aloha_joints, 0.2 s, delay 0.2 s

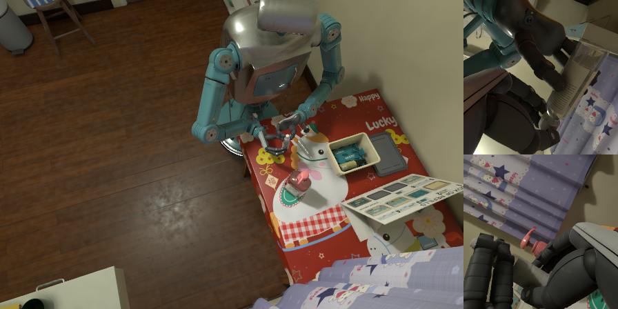R joints 57 35 -116 110 -75 -91 -140, 438 -73 843, 56 76 33, 81 -58 -4, 25, tips 15 25 124, 21 65 126, 5 66 125. L joints 24 25 -56 114 -23 10 -64, 430 -74 910, 78 -45 44, 44 89 12, 16, tips 16 -29 124, 22 -62 126, 4 -57 124. Torso joints 210. Base. Camera 834 -537 2061, -34 17 -93, 39 92 3
[0.422, 0.429, -0.980, 1.997, -0.404, 0.176, -1.116, 0.17, 0.016, -0.029, 0.124, 0.022, -0.062, 0.126, 0.004, -0.057, 0.124, 1.003, 0.614, -2.033, 1.923, -1.309, -1.597, -2.439, 0.26, 0.015, 0.025, 0.124, 0.021, 0.065, 0.126, 0.005, 0.066, 0.125, 0.210, 0.000, 0.000, 0.000]

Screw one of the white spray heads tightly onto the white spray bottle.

[0.424, 0.429, -0.981, 1.999, -0.404, 0.172, -1.116, 0.01, 0.015, -0.048, 0.118, 0.020, -0.052, 0.123, 0.004, -0.051, 0.122, 1.001, 0.614, -2.033, 1.921, -1.308, -1.598, -2.440, 0.10, 0.016, 0.045, 0.118, 0.020, 0.051, 0.122, 0.004, 0.060, 0.123, 0.210, 0.000, 0.000, 0.000]
